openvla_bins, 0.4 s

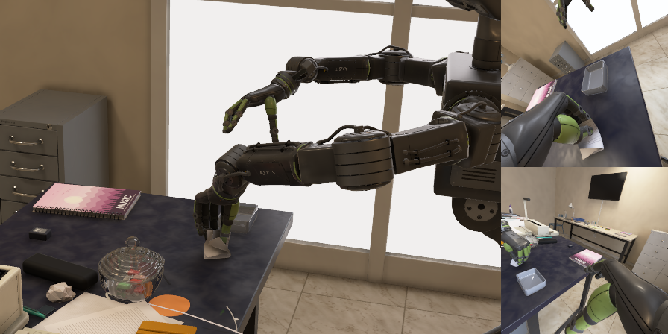R 5 -81 2000, -16 96 -22, -93 -22 -29, 96, tips 15 -12 123, 21 106 124, 4 106 125, -13 107 122, -28 104 102. L -59 141 1705, -9 93 36, 30 37 -88, 0, tips 15 -38 126, 23 -52 126, 5 -50 127, -13 -47 122, -28 -49 109. Camera 756, 4 -94 -35

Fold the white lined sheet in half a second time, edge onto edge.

128 128 128 128 128 128 255 128 128 128 128 128 128 128 128 128 128 128 128 128 128 128 127 131 130 181 103 129 1 128 128 128 128 128 128 128 128 128 128 128 128 128 128 128
